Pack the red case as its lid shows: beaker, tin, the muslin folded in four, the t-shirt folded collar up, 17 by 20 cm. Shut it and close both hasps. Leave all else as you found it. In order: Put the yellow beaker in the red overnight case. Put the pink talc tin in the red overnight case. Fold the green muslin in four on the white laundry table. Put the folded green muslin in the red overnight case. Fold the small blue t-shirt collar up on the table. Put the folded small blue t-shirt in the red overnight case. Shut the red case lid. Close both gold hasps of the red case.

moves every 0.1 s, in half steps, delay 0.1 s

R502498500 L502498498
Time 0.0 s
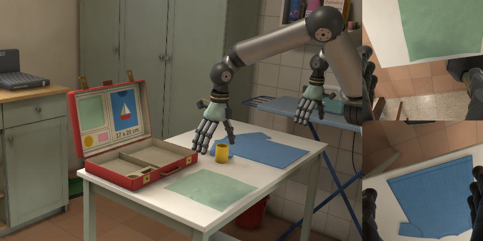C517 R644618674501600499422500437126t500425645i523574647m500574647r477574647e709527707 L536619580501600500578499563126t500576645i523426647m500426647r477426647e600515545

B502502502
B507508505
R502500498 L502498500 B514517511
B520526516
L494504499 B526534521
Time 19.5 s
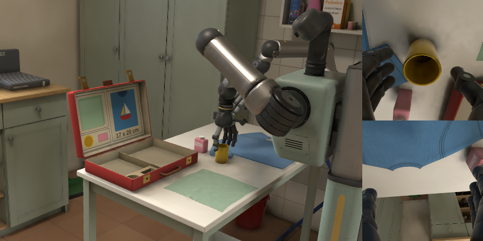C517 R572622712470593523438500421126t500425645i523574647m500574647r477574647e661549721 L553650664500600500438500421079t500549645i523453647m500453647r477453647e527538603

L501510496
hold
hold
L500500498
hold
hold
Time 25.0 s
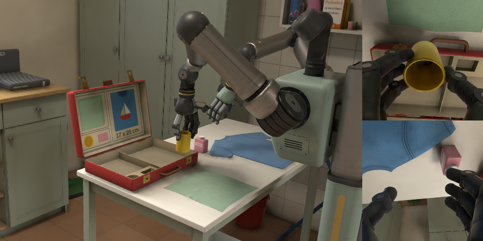C517 R548628698476595520435500424066t500456645i523539647m500539647r477539647e626537716 L508628628500600500438500421048t500536645i523480647m500470647r477479647e509525555

R476512485t500505500i500497500m500497500r500497500 L433502453e469532458
R478516486498500500500t500501500i500499500m500499500r500499500 L433504453e475530461
R478518486498502500500t500504500i500498500m500498500r500498500 L433504453e478528463
R480520486t500501500i500501500m500501500r500501500 L433504453e478530465
R482520487 L436508451e481528470
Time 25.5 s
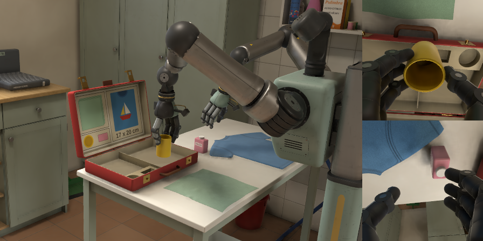C517 R542633694478596520434500425061t500459645i523538647m500538647r477538647e616537714 L489629615500600501438501421048t500536645i523480647m500470647r477479647e502533543

R482522488500502500500 L436510451e489520473
R484520489498502498500 L438510452e492514476
R484522489 L442514451e494514479
R486520489 L454518455e492518480
R489516494 L466522463e489524484
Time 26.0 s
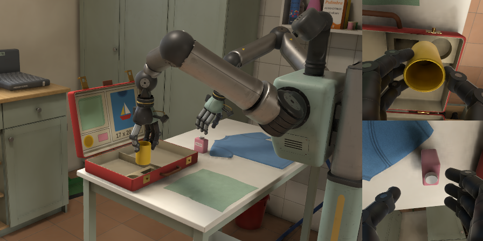C517 R537639690480596519433500426061t500460645i523539647m500539647r477539647e608540713 L472633602500600500438500421048t500536645i523480647m500470647r477479647e500537535

R493510495 L480522474e486528489
R497508495 L489518484e489524496
L496510491e494514501
Le497506506
hold
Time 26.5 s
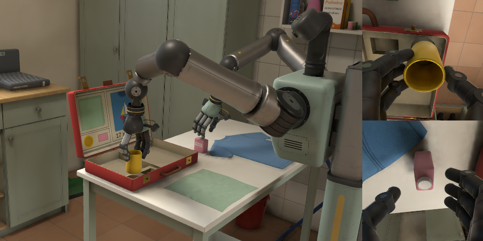C517 R535642689479596519433500426061t500460645i523539647m500539647r477539647e606541712 L467638597500600500438500421048t500536645i523480647m500470647r477479647e498542532

hold
hold
hold
L504496503
hold
hold
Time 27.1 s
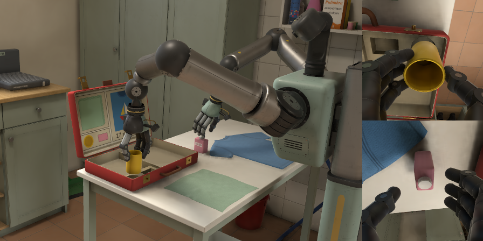C517 R535642689479596519433500426061t500460645i523539647m500539647r477539647e606541712 L468637597500600500438500421048t500536645i523480647m500470647r477479647e498542532

hold
L502500500
L502504500
L502506500
L502508498
L504512499
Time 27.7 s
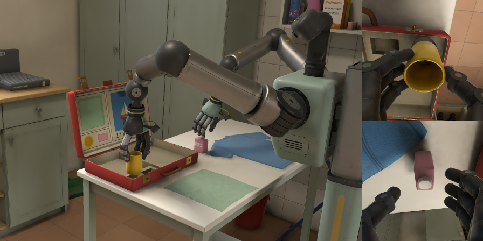C517 R535642689479596519433500426061t500460645i523539647m500539647r477539647e607541712 L468639598500600500438500421048t500536645i523480647m500470647r477479647e498543532

L504514499
L502516500
L502516500
L502514500
L502514498e491518506
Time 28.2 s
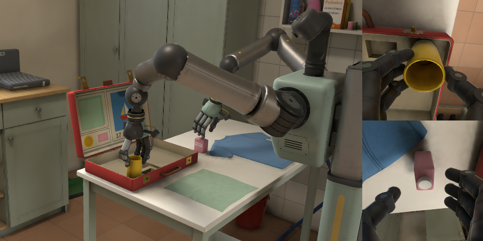C517 R535642689479596519433500426061t500460645i523539647m500539647r477539647e607541712 L468643598500600500438500421048t500536645i523480647m500470647r477479647e497545533

L502514498e489524504
L502514498e491522504
L502512498e494514509
R502498500 L502510500e495512505
L502508500e497508507
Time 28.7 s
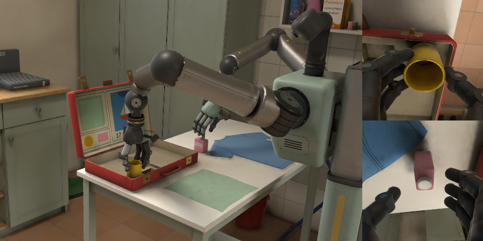C517 R535642689479596519433500426061t500460645i523539647m500539647r477539647e606541712 L468648598500600500438500421048t500536645i523480647m500470647r477479647e495549532

L502504498
hold
hold
L502500500t500493499i500504499m500503500r500504499
Lt500499500i500501500m500501500r500501500
Lt500501500i500499500m500499500r500499500
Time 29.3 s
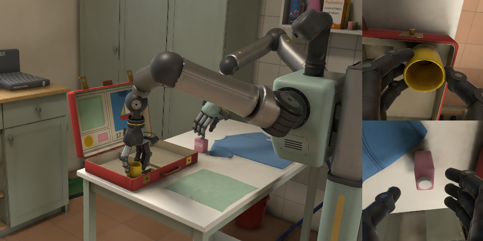C517 R535642689479596519433500426061t500460645i523539647m500539647r477539647e607541712 L468649598500600500438500421049t500536645i523479647m500469647r477479647e495550532

hold
L502498498t500501500i500499500m500499500r500499500
Li500498500m500498500r500499500
Lt500505500i500494500m500495500r500494500
Lt500509500i500486499m500492500r500487499
Lt500510500i500483499m500491500r500483499
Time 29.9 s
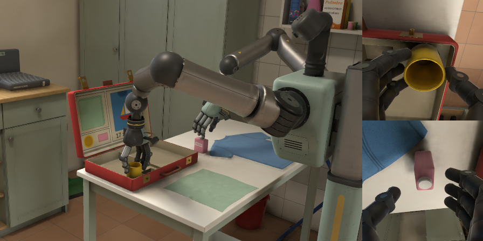C517 R535642689479596519433500426061t500460645i523539647m500539647r477539647e607541712 L468649598500600500438500421059t500541645i523473647m500465647r477473647e495550532

Lt500506500i500486500m500494500r500486500
Lt500502500r500491500
Lt500499500r500496500
Lt500498500
Lt500497500
L502500500t500497500
hold
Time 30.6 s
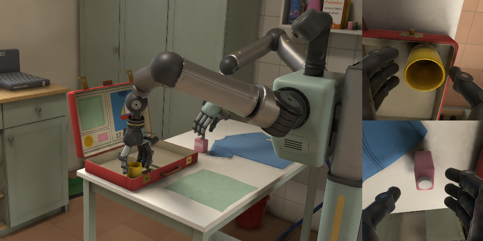C517 R535642689479596519433500426061t500460645i523539647m500539647r477539647e607541712 L468649598500600500438500421068t500545645i523459647m500459647r477459647e495550532

hold
hold
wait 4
R502500500 L502484498
R502502500 L502466498
R502502500500502500500 L502448498
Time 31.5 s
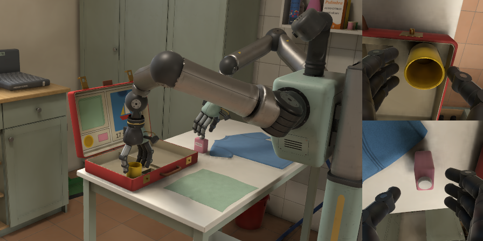C517 R535642689479596519433500426061t500460645i523539647m500539647r477539647e606541712 L468646597500600500438500421067t500543645i523459647m500459647r477459647e495548532

R502504500 L505438497498502500500
R500504500 L506432487498510500500
R500506500 L510438478500520500500
R500506500 L511456472500530500500
R500506500 L512474470500534500500e512482478
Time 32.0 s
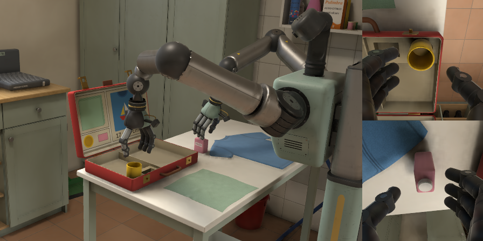C517 R535644690480596519432500426061t500460645i523539647m500539647r477539647e605542712 L469630593500600500428500431067t500543645i523459647m500459647r477459647e499542526

R500506502 L512484468500536500500
R500506500 L512486470500536500500
R500508500 L512490470498534500500
R500508500 L512490470498534500500
R502508500 L512492470500536500500
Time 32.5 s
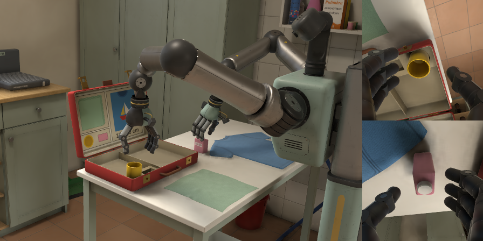C517 R534646690480596519432500426061t500460645i523539647m500539647r477539647e604544713 L472627585500600500409500458067t500543645i523459647m500459647r477459647e502540518

R500506500 L512494470500534500500
R500506502 L512498468500534500500
R500506502 L512498468500536500500
R502506502 L512498468500536500500e510500479
R502506500 L512498468500534500500e512498478
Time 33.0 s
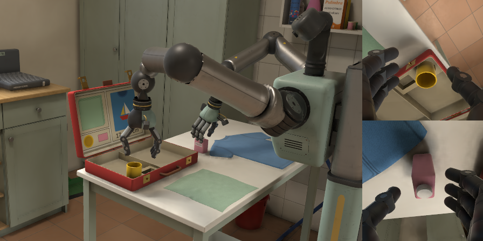C517 R533648690480596519432500426061t500460645i523539647m500539647r477539647e604545713 L474627576500600500400500491067t500543645i523459647m500459647r477459647e505541510

R502506500 L512498468500534500500
R500506502 L512498468500536500500
R500508502 L510498467500536500500
R500508500 L511498465498534500500
R500506500500502500500 L512498466500534500500
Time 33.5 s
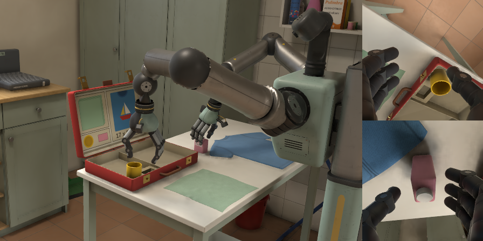C517 R533651690480596519432500426061t500460645i523539647m500539647r477539647e603546713 L477627567500600500403500524067t500543645i523459647m500459647r477459647e509544501

R500506502 L512498466500534500500
R502506502 L511498465500536502500
R502506502 L510498467500536502500e514502478
R502506500 L511498472500530500500e515496483
R502504500 L510498478498524500500e512494488
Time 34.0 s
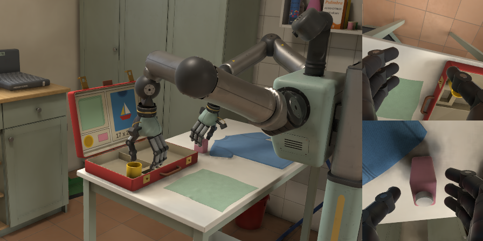C517 R532652691480596519432500427061t500460645i523539647m500539647r477539647e601547713 L479627558500600501415500553067t500543645i523459647m500459647r477459647e513547493

R502502500 L507500485498516500500e507496495
R500502502 L503498493500510500500e502496498
hold
hold
hold
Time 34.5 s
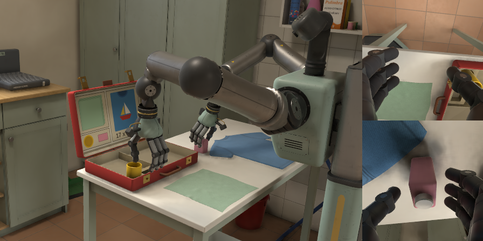C517 R532653691480596519432500427061t500460645i523539647m500539647r477539647e601548713 L480627556500600500420500560067t500543645i523459647m500459647r477459647e514547492

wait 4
R504498501
hold
hold
hold
R502500500t500503500i500496500m500496500r500496500
Rt500505500i500495500m500495500r500495500
R502502500
Rt500505500i500495500m500495500r500495500
Rt500505500i500495500m500495500r500495500
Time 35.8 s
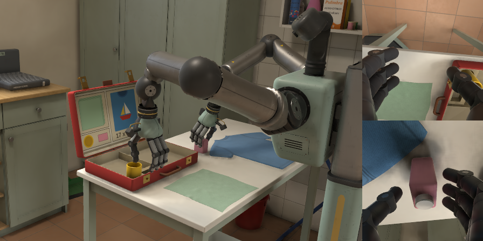C517 R532654691480596519432500427054t500463645i523535647m500535647r477535647e601548713 L480627556500600500420500560067t500543645i523459647m500459647r477459647e514547492

Rt500505500i500495500m500495500r500495500
Rt500505500i500495500m500495500r500495500
Rt500505500i500494500m500494500r500494500
Rt500505500i500494500m500494500r500494500
Rt500505500i500494500m500494500r500494500
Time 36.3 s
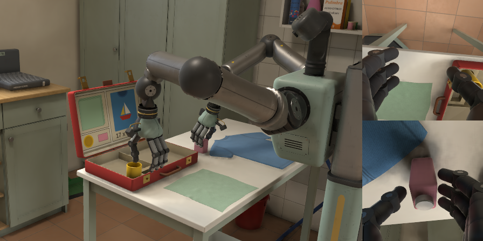C517 R532654691480596519432500427040t500469645i523527647m500527647r477527647e601548713 L480627556500600500420500560067t500543645i523459647m500459647r477459647e514547492

Rt500505500i500494500m500494500r500494500
Rt500505500i500494500m500494500r500494500
Rt500502500i500494500m500494500r500494500
Rt500503499i500498499m500498499r500498499
Rt500509497i500497498m500497498r500497498
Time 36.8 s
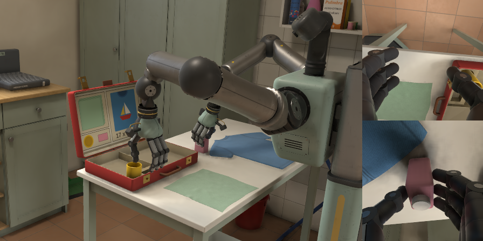C517 R532654691480596519432500427031t500472646i523521647m500521647r477521647e601548713 L480627556500600500420500560067t500543645i523459647m500459647r477459647e514547492

Rt500514496i500495498m500495498r500495498
Rt500515495i500494498m500494498r500494498
hold
Ri500493498m500493498r500493498
Rt500513496
R502496500
R502486500
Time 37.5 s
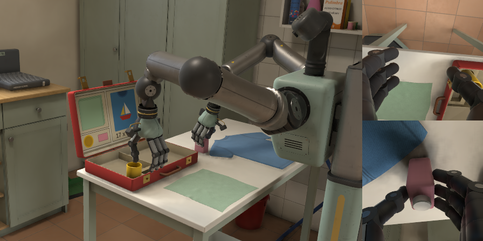C517 R532654691480596519432500427029t500475645i523521647m500521647r477521647e601548713 L480627556500600500420500560067t500543645i523459647m500459647r477459647e514547492

R502472498500498502500
R501454496500494502500e513474494
R499442494500492500500e514466490
R495436485500486498500e512466488
R490438476500478498500e508468487
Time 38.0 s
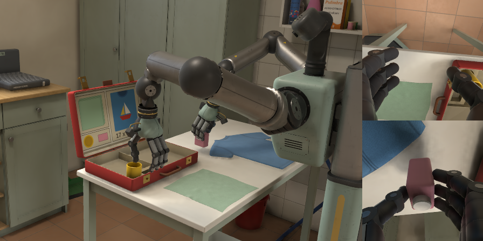C517 R532643690479596518435500424029t500475645i523521647m500521647r477521647e605541712 L480627556500600500420500560067t500543645i523459647m500459647r477459647e514547492

R484454468500472500500e499476486
R477474461498470500500
R473486458498468500500
R470490454500468500500
R470492454500468500500
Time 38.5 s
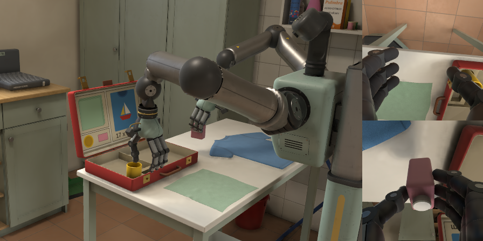C517 R525634680475596511458500409029t500475645i523521647m500521647r477521647e602537708 L480627556500600500420500560067t500543645i523459647m500459647r477459647e514547492

R468490451498468500500
R468492451498468500500e470496478
R466494451500468502500e468494474
R466494451502468502500
R468494451500468502500
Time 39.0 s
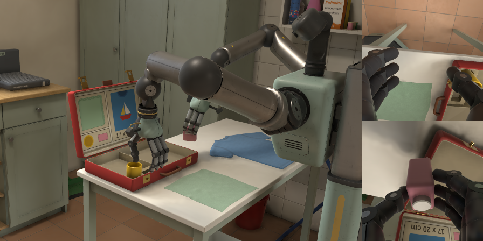C517 R516633666473596503487499401029t500475645i523521647m500521647r477521647e594536701 L480627556500600500420500560067t500543645i523459647m500459647r477459647e514547492

R468494451500468502500
R466496451502468502500 L504498501
R467498449502468502500
R467498449502468500500e464500465
R468498451502468500500e465498461
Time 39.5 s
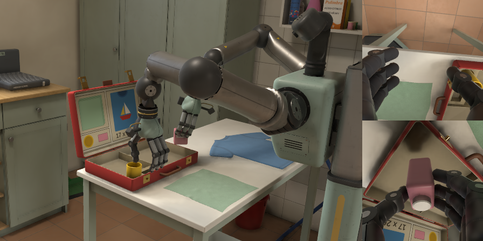C517 R507633651473596495518500402029t500475645i523521647m500521647r477521647e585537693 L480627556500600500420500560067t500543645i523459647m500459647r477459647e514547492

R468498451500468500500
R470500454500470500500
R470500454500470502500
R470502454500468502500
R468504451500468500500
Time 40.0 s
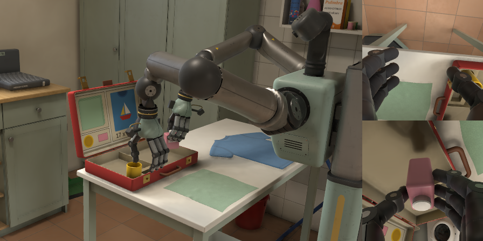C517 R498633638475596488546500411029t500475645i523521647m500521647r477521647e577538684 L480627556500600500420500560067t500543645i523459647m500459647r477459647e514547492

R466506451500468500500
R465508449500468500500
R464510444500468502500e462514440
R462514442500468502500
R465518449500474502500
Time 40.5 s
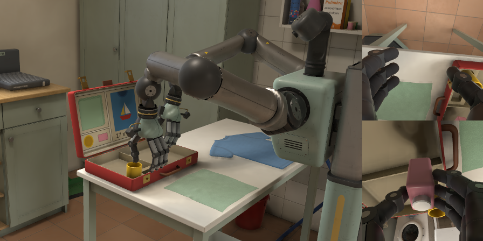C517 R488636623481596481571500429029t500475645i523521647m500521647r477521647e567542669 L480627556500600500420500560067t500543645i523459647m500459647r477459647e514547492

R471524458500482502500
R481526472502490502500
R489522482500494502500
R496510491
R502502500500500500500
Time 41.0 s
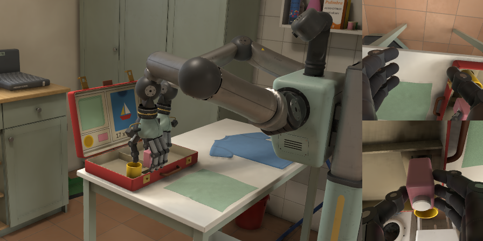C517 R482642614483596478579500439029t500475645i523521647m500521647r477521647e562548661 L480627556500600500420500560067t500543645i523459647m500459647r477459647e514547492

hold
hold
R502500498
R501504496
R501510496
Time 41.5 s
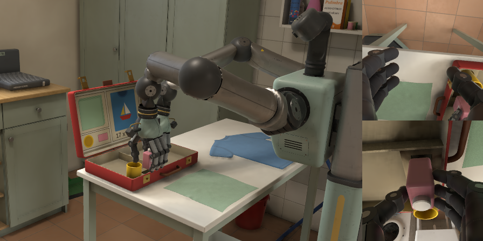C517 R481643613483596478579500439029t500475645i523521647m500521647r477521647e562548661 L480627556500600500420500560067t500543645i523459647m500459647r477459647e514547492

R501512496
R501510496
R503506496
R502502498
hold
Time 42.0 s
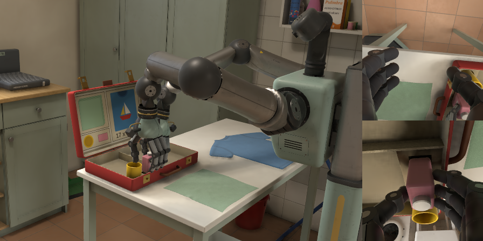C517 R481646612483596478579500439029t500475645i523521647m500521647r477521647e561550660 L480627556500600500420500560067t500543645i523459647m500459647r477459647e514547492

hold
R504500501
R504502501
R504504501
R502508500
R502510500
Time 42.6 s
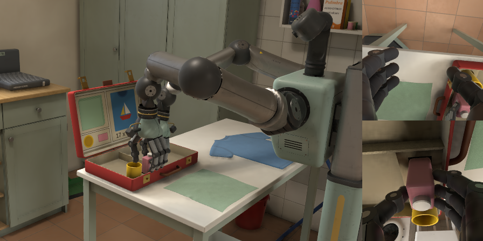C517 R481648612483596478579500439029t500475645i523521647m500521647r477521647e560551660 L480627556500600500420500560067t500543645i523459647m500459647r477459647e514547492

R502512500
R504510501
R504508501
R502504500
R502502500
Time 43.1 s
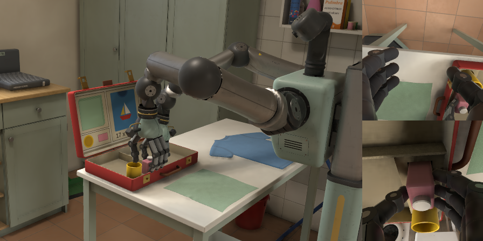C517 R481651612483596478579500439029t500475645i523521647m500521647r477521647e560553660 L480627556500600500420500560067t500543645i523459647m500459647r477459647e514547492

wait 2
R504498501
hold
Rt500510498i500495499m500495499r500495499
R502496500t500503499i500498499m500498499r500498499
Rt500499500i500501500m500501500r500501500
R502496500
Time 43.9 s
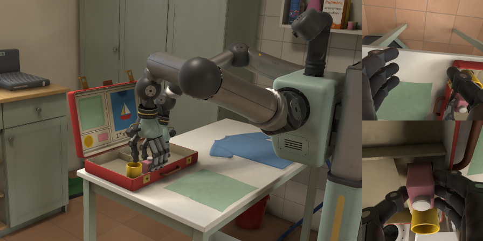C517 R481651612483596478579500439030t500474645i523522647m500522647r477522647e560553660 L480627556500600500420500560067t500543645i523459647m500459647r477459647e514547492

Rt500499500i500501500m500501500r500501500
Ri500501500m500501500r500501500
Rt500497500i500503500m500503500r500503500
hold
hold
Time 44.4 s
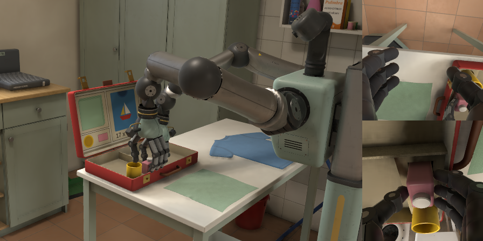C517 R481651612483596478579500439035t500471645i523524647m500524647r477524647e560553660 L480627556500600500420500560067t500543645i523459647m500459647r477459647e514547492

Rt500499500i500502500m500502500r500502500
Rt500501500i500502500m500502500r500502500
R504496501
R504488501e497490493 L502488500e497488504
R502472500e497476493 L502472500e497472504
R502456500e497464493 L504456501e499458504
R504448501e499458496 L504448499e499454504
